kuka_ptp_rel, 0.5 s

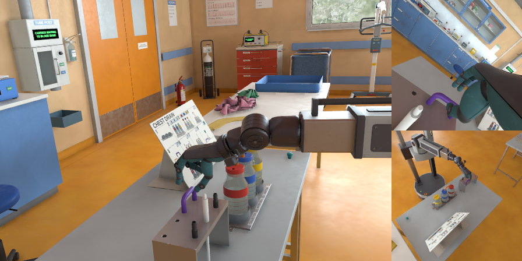R joints -24 90 87 -18 -34 22, 735 283 975, 34 8 -94, 92 19 35, 36, tips 15 23 122, 24 73 123, 6 74 123, -8 32 79, -18 32 70. Torso joints 627. Base. Camera 228 927 1374, 57 -77 -30, -82 -58 -6

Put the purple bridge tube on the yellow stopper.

PTP_REL {A1 -0.04, A2 -1.39, A3 -0.2, A4 -1.51, A5 1.15, A6 1.74}
GRIP(36.2)
